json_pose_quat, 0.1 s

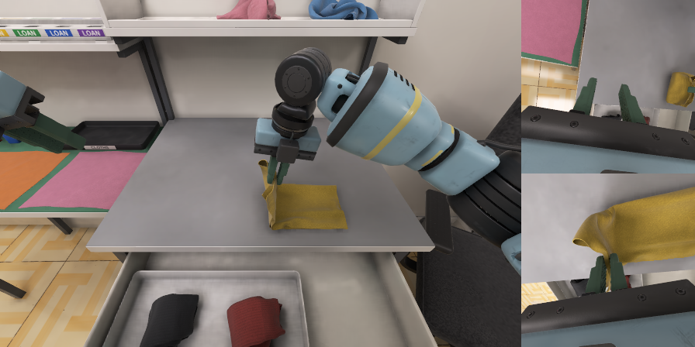R 573 -30 219, 1 16 -99, 0 -99 -16, 9. L 542 330 326, 44 -22 -87, -5 -97 22, 36. Base. Head 0 42. Camera 240 0 529, 74 0 -67, 0 -100 0
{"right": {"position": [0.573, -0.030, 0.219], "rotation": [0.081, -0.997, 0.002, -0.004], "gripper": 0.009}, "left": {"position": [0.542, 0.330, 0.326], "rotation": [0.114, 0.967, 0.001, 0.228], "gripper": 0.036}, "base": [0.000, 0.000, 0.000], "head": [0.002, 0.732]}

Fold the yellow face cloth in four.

{"right": {"position": [0.573, -0.052, 0.223], "rotation": [0.124, -0.992, 0.002, 0.000], "gripper": 0.004}}
